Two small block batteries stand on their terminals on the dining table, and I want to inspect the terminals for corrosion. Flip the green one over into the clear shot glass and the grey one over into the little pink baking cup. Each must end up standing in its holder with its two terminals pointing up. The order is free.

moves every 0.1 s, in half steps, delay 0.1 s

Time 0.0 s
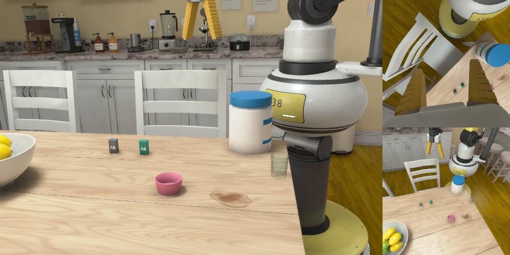C517 R508512517500600500564500423111e602395519

hold
R497502496498492500500
R492506491498482502500
R490508487497472505500
R488510486495466505500
R485514482494464503500
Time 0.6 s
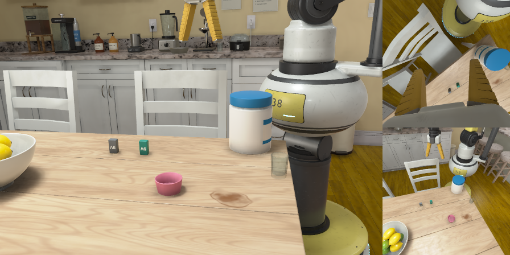C517 R506513515498600498576500435111e600395519

R480516479494464503500
R478518475494464503500
R477520473492464503500
R474522468492464503500
R472524464492464503490
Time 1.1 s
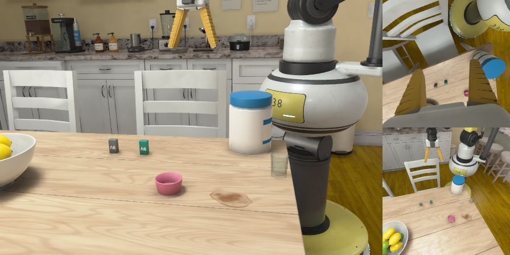C517 R500518508497600491593500464111e591395519

R469526462492464501500
R467528461494464501483
R465530459494464501500
R462534456492462501476
R460534456492464499500
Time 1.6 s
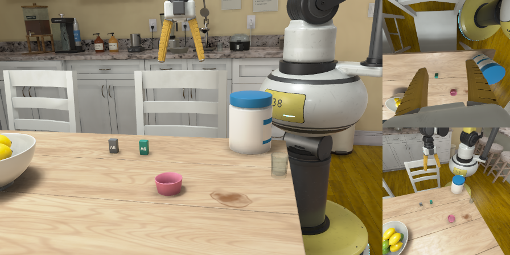C517 R491526497500599485600500499089e574396517

R462532454492464499491
R462534454492464499500
R462536452491464497492
R460536452493464497500
R462536452493464497492
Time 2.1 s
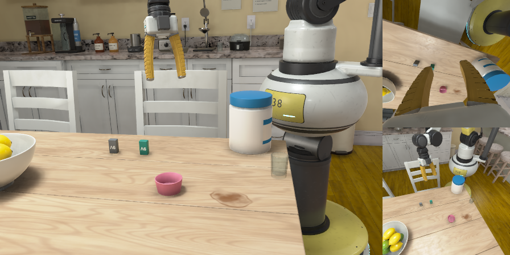C517 R480536485508597479594499533071e553403512

R462534454493464497500
R465534457493464497491
R465534459493464497500
R467532459493464497491
R469532461493464495500
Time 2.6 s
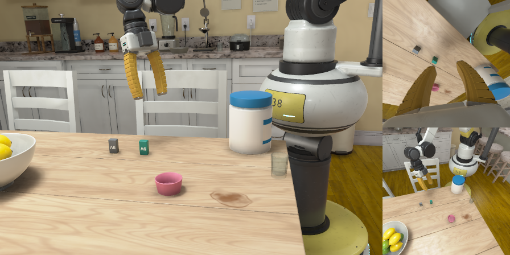C517 R470546473519596478577499563051e536414506

R472532464495462495500
R474530468495462495500
R477526469495464495500
R480524475495464495500
R484526478497464494497
